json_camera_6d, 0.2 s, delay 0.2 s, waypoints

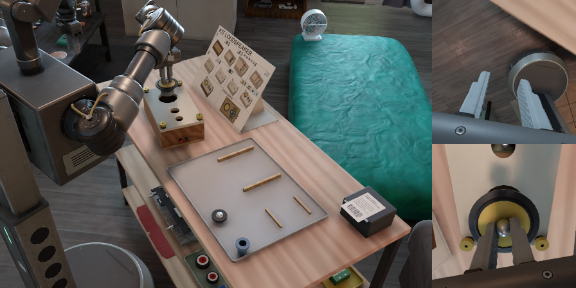R -191 -248 1725, -1 77 64, -83 35 -43, 17. L -562 -377 1763, -1 77 64, 72 45 -53, 36. Base. Camera 1892, 1 -77 -64
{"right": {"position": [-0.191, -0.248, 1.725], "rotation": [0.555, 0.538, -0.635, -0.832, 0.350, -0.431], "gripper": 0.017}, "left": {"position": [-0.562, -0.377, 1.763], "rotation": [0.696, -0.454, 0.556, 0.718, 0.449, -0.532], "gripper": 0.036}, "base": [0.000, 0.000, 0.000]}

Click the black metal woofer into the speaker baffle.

{"right": {"position": [-0.192, -0.216, 1.751], "rotation": [0.545, 0.539, -0.642, -0.838, 0.343, -0.424], "gripper": 0.000}, "left": {"position": [-0.562, -0.377, 1.762], "rotation": [0.699, -0.452, 0.554, 0.715, 0.452, -0.533], "gripper": 0.036}, "base": [0.000, 0.000, 0.000]}
